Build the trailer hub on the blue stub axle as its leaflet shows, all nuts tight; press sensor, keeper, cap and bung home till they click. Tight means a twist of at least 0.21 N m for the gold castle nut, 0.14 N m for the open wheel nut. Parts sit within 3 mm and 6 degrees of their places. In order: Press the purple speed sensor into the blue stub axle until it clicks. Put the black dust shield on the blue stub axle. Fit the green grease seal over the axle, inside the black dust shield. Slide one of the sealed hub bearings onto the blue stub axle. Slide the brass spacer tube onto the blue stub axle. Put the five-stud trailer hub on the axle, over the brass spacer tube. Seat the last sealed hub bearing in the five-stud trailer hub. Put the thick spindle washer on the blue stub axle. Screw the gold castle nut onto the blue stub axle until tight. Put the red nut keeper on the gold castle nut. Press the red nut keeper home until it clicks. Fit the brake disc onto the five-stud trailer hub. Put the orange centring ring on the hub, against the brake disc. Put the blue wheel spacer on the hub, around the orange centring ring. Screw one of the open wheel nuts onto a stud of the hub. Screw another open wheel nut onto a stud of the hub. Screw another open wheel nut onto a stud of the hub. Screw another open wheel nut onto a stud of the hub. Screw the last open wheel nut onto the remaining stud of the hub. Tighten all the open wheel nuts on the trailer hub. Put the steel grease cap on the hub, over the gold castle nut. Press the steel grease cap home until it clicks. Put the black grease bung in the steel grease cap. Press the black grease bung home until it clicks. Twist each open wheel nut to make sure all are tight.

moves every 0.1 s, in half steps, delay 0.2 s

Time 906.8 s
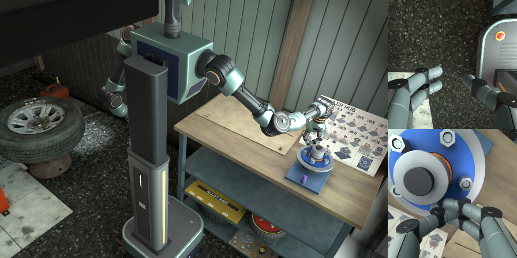C539 R665763556500600500400500504000t500501634i512495639m488495639e599702512 L430848626489599506574512433030t500524645i512477647m488477647e412726583

Rt500477508
hold
hold
hold
hold
hold
hold
hold
hold
hold
hold
hold
hold
hold
Rt500478509
hold
hold
hold
hold
hold
hold
hold
hold
hold
hold
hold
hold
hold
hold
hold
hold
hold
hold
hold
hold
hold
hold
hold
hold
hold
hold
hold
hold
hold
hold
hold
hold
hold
Ri500526510
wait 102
R498464498t500477509i500529510m500529510
R498436492t500474509i500531510m500531510
R498438455500498500500
R496464417500494500500
R498486398500492500500
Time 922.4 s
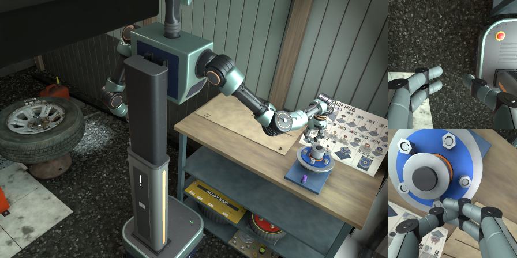C539 R666757555501600500400501504000t500501634i512495639m488495639e600699510 L430848626489599506574512433030t500524645i512477647m488477647e412726583

R499504400500494502500i500530510
R498536433m500530510
R498568470500502500500
R497576497500506500500
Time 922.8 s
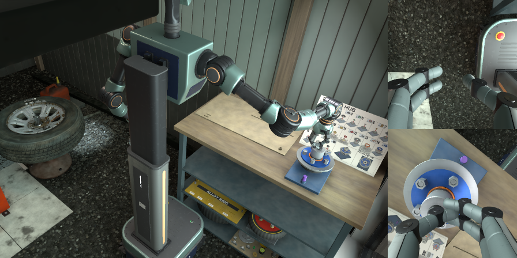C539 R665753537500600500400500500000t500500634i512496638m488496638e601683492 L430848625490599506574512433030t500524645i512477647m488477647e412726583

R498566502500508500500
R498538502t500474509
R494520501i500526509m500526508
Rt500495501i500522507m500522506
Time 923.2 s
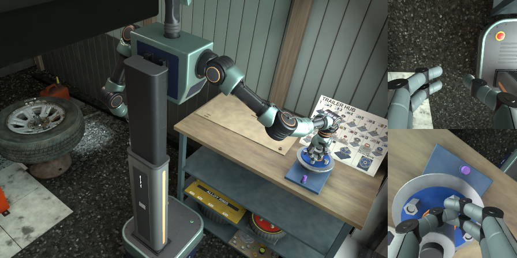C539 R666767533500600500400500503000t500495636i512501640m488500640e598691495 L430848626489599506574512433030t500524645i512477647m488477647e412725583

Rt500500501i500522507
Rt500501501i500525509m500502500
Ri500526509m500497499
Rt500501501i500528510m500496499
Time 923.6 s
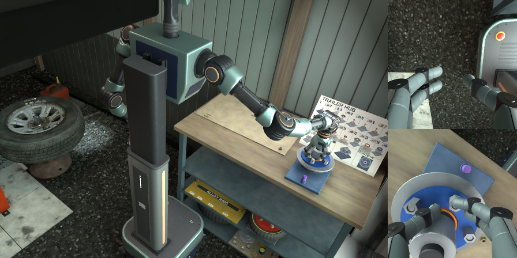C539 R666767533501600500400501504025t500475644i512508640m488526648e598692496 L429849626490599506574512433030t500524645i512477647m488477647e412726583

Rt500501501m500496500
Rt500502501i500528510m500497500
R493510495i500530509
R491498496t500501500i500532510
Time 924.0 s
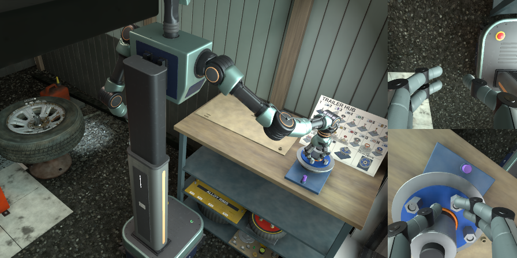C539 R666767533501600500400501504023t500476645i512511642m488523647e598692496 L429849626490599506574512433030t500524645i512477647m488477647e412726583

R491492498i500532508
R496492499i500515503
R498484500t500501500i500487497m500499499
R496490501i500481496
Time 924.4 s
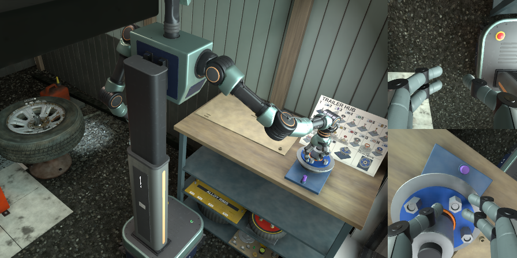C539 R665766533499600500400499504034t500478645i512537651m488521647e598690494 L430848626489599506574512433030t500524645i512477647m488477647e412726583

Ri500484496
hold
hold
R498516500500504500500
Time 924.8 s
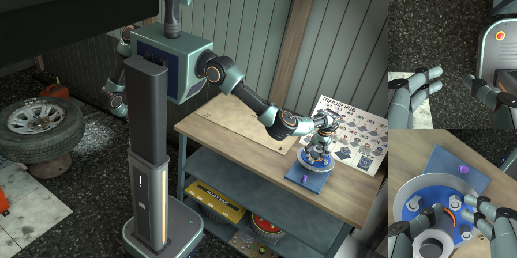C539 R665764533500600500400500504026t500479645i512523648m488520646e598689493 L430848626489599506574512433030t500524645i512477647m488477647e411726583

R498532500500508500500
R496528501
hold
hold
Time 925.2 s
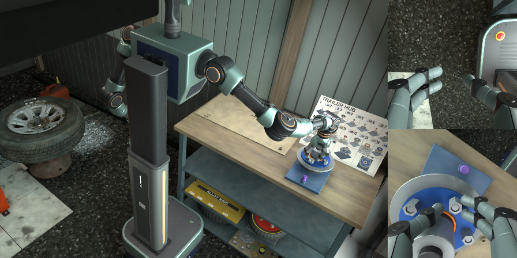C539 R665768533499600500400499507024t500479645i512520647m488520646e598692495 L430848626489599506574512433030t500524645i512477647m488477647e411726583

hold
R498496502500506498500
R499498504500510500500
R498498502500508500500
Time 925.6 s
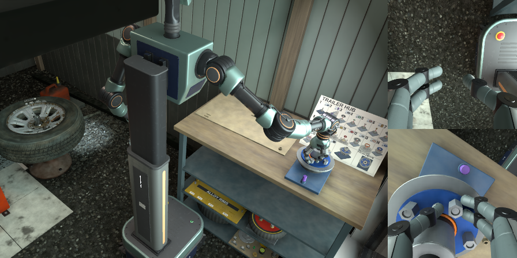C539 R665770533500600500400500508024t500479645i512520647m488520646e597693496 L430848626489599506574512433030t500524645i512477647m488477647e412726583

hold
hold
hold
hold
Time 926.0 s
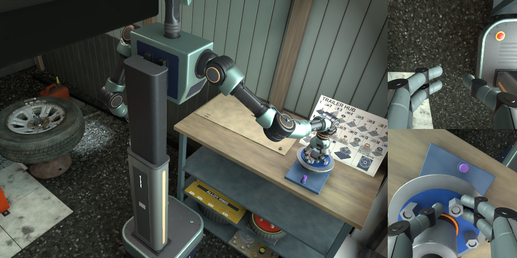C539 R665770533500600500401500512024t500479645i512520647m488520646e597693496 L430848626489599506574512433030t500524645i512477647m488477647e412726583

hold
Rt500504500i500495500m500496500
Rt500505500m500490500
Rt500505500i500499500m500496500
Rt500505500i500502500m500495500
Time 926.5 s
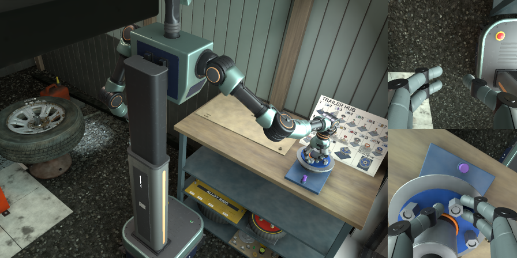C539 R665770533500600500401500512021t500481645i512519647m488518646e597693496 L430848626489599506574512433030t500524645i512477647m488477647e412726583

Rt500505500m500501500
Rt500503499i500495499m500497499
Rt500514493i500484495m500487495
Rt500523487i500476491m500479491
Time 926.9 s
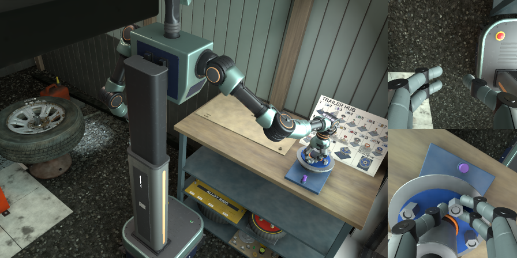C539 R665770533500600500401500512013t500487645i512519647m488514647e597693496 L430848626489599506574512433030t500524645i512477647m488477647e412726583

Rt500525485i500477490m500479490
Rt500523487i500479491m500481491
R498496500t500523487i500478490m500481491
R498496500t500521488
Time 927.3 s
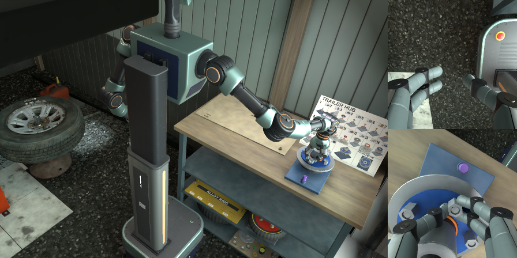C539 R665770534500600500401500512003t500491643i512514646m488509645e597693496 L430848626489599506574512433030t500524645i512477647m488477647e412726583

Rt500520489i500479491m500483492
R498496500500508498500
R498496500500518498500i500479491
R498496500500522498500t500521488i500478490m500482491
R498496500500522498500t500524485i500477488m500479489
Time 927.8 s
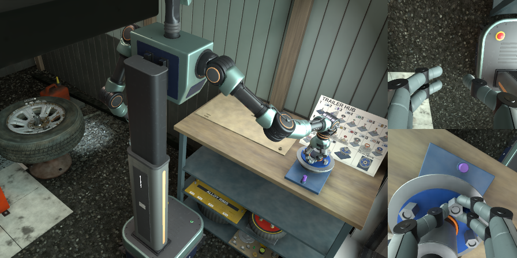C539 R665770534499600500401499514004t500491643i512515647m488510646e597693496 L430848626489599506574512433030t500524645i512477647m488477647e412726583

R498498500500522498500t500526483i500475487m500477487
R500498498500522498500t500527482i500474487m500476487
R500496498500514500500t500528482i500473487
Rt500530480i500471485m500475486
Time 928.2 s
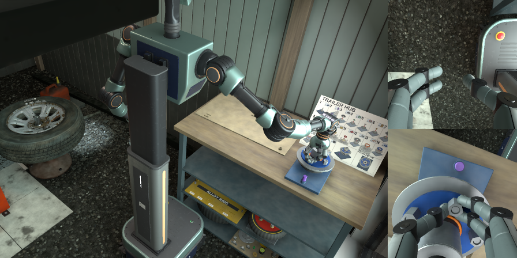C539 R665770534500600500404500529006t500490644i512515647m488510646e597693496 L430848626489599506574512433030t500524645i512477647m488477647e412726583

Ri500470485m500474486
R500498500500502498500
hold
hold
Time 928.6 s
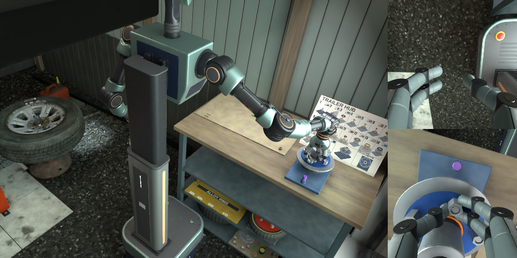C539 R665770534499600501406499534005t500491643i512516647m488510646e597693496 L430848626489599506574512433030t500524645i512477647m488477647e412726583

R502498498500510498500
R502498498500518498500
hold
hold
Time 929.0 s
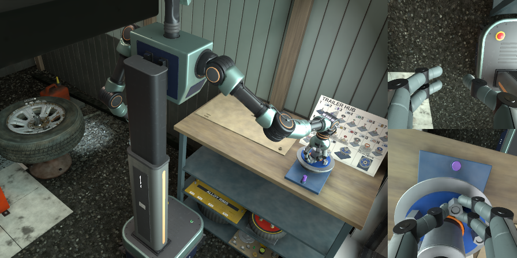C539 R665770533500600501408500538006t500490643i512516647m488511646e597693496 L430848626490599506574512433030t500524645i512477647m488477647e412726583

hold
R502498498500512500500
R502498498500520500500
hold
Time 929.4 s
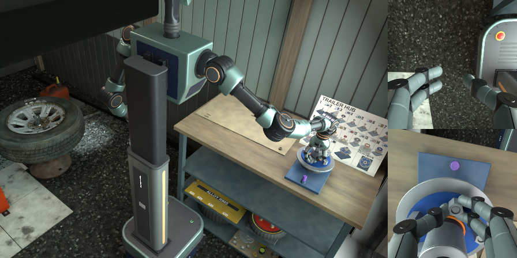C539 R665769534500600501409499542004t500492643i512515647m488510646e597693496 L430848626490599506574512433030t500524645i512477647m488477647e412726583

R500498498498506498500
Rt500527482i500472486m500475486
hold
R500496498t500521487i500478490m500481490
